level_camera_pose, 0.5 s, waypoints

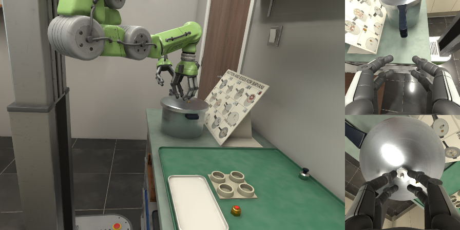R 72 240 950, 0 100 0, 80 0 -59, 21, tips 19 -19 147, 18 18 147, -18 18 146, -18 -18 147. L -5 257 1309, 24 74 -63, -97 14 -21, 40, tips 18 28 147, 18 -28 147, -18 -28 146, -18 28 146. Base. Camera 409, 3 33 94, 99 -10 0
R518560488500600500580500441021t500500500i500500500m500500500r500500500 L499564577524574437403514479040t500500500i500500500m500500500r500500500 B500500500

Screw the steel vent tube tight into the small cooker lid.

R517560489500600500544500410003t500514495i500479491m500482493r500517493
